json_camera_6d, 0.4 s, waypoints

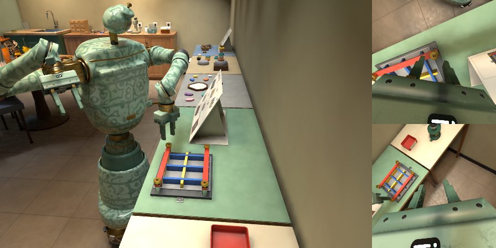R -369 -49 820, 44 89 -10, -75 31 -58, 46. L -78 47 1112, 2 89 45, 65 -35 68, 45. Base. Camera 652, -2 -89 -45
{"right": {"position": [-0.369, -0.049, 0.820], "rotation": [0.487, -0.328, -0.809, -0.754, 0.309, -0.579], "gripper": 0.046}, "left": {"position": [-0.078, 0.047, 1.112], "rotation": [-0.762, -0.278, 0.584, 0.647, -0.349, 0.678], "gripper": 0.045}, "base": [0.000, 0.000, 0.000]}

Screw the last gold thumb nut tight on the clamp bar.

{"right": {"position": [-0.369, -0.050, 0.820], "rotation": [0.487, -0.328, -0.809, -0.754, 0.309, -0.579], "gripper": 0.046}, "left": {"position": [-0.079, 0.000, 1.089], "rotation": [-0.762, -0.280, 0.584, 0.648, -0.350, 0.677], "gripper": 0.045}, "base": [0.000, 0.000, 0.000]}
